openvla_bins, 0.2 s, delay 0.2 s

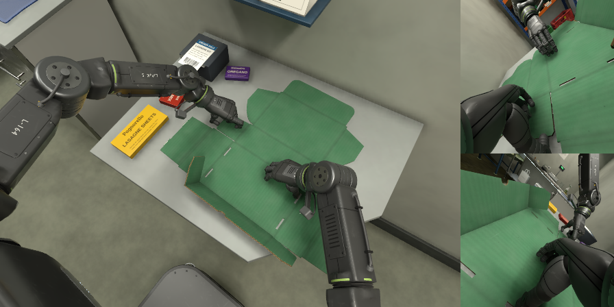R 136 87 775, 7 43 90, -80 -52 31, 74, tips 13 -6 104, 17 83 105, 3 78 105, -10 83 102, -23 83 88. L -7 -81 885, 17 47 87, -95 -17 28, 33, tips 11 -7 92, 13 -68 91, 5 -37 63, -8 -34 56, -18 -33 50. Base. Camera 751, -8 -46 -89

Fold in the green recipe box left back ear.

128 128 128 128 128 128 187 128 128 128 128 128 128 128 130 128 128 128 128 128 128 128 135 127 110 125 140 122 58 128 127 127 128 128 128 128 128 128 128 128 128 128 128 128 128 128 128
